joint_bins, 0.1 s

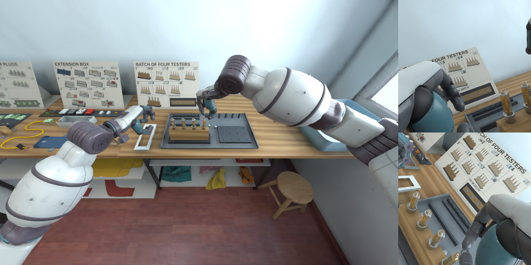R joints 101 40 -66 114 56 -76 40, 723 -29 167, 1 0 -100, 87 49 1, 0, tips 24 41 134, 27 69 136, 9 56 78. L joints 39 42 -7 128 37 -50 32, 702 218 134, 45 -39 -80, -85 7 -51, 10, tips 24 -36 133, 26 -80 135, 9 -54 92. Torso joints 393. Base. Head 0 45. Camera 231 0 546, 71 0 -71, 0 -100 0

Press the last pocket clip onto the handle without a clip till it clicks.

127 128 128 128 127 128 128 0 128 128 128 128 128 128 128 128 128 128 128 128 128 128 128 128 22 128 128 128 128 128 128 128 128 128 128 128 128 128 128 128
